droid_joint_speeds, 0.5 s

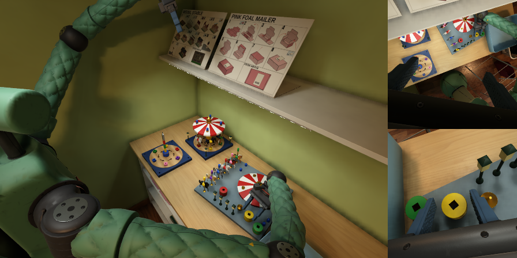R joints 80 61 -103 84 -64 103 -141, 663 -503 65, -68 22 -70, 30 95 0, 58. L joints 131 22 -87 75 127 -95 18, 740 -32 834, 12 -33 -94, -71 -69 15, 110. Torso joints 734. Base. Camera 88 -685 968, 60 55 -58, 66 -75 -4

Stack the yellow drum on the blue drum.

[-0.07, -0.03, 0.00, -0.05, -0.03, -0.05, -0.04, 0.47, 0.00, 0.00, 0.00, 0.00, 0.00, 0.00, 0.00, 0.00, 0.000, 0.000, 0.000, 0.000]
